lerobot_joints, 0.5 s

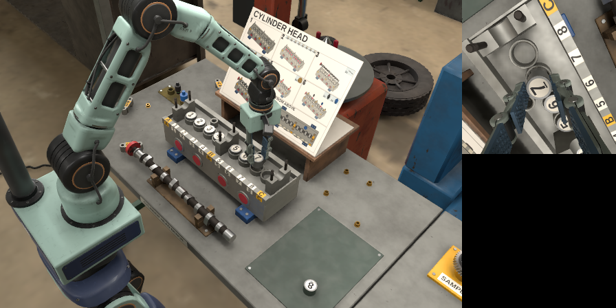R joints 5 31 -8 106 6 43 -91, 497 -93 184, 0 0 -100, -97 25 0, 34. Torso joints 427. Base. Camera -175 -737 1120, 47 53 -71, 75 -66 0
{"j1.pos": 4.7, "j2.pos": 30.6, "j3.pos": -8.1, "j4.pos": 106.4, "j5.pos": 5.8, "j6.pos": 43.5, "j7.pos": -91.3, "grip.pos": 24, "t1.pos": 427.3, "forward.pos": 0.0, "left.pos": 0.0, "turn_left.pos": 0.0}

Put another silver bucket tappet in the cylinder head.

{"j1.pos": 5.3, "j2.pos": 32.3, "j3.pos": -7.5, "j4.pos": 106.8, "j5.pos": 6.0, "j6.pos": 41.2, "j7.pos": -92.3, "grip.pos": 0, "t1.pos": 427.3, "forward.pos": 0.0, "left.pos": 0.1, "turn_left.pos": 0.0}
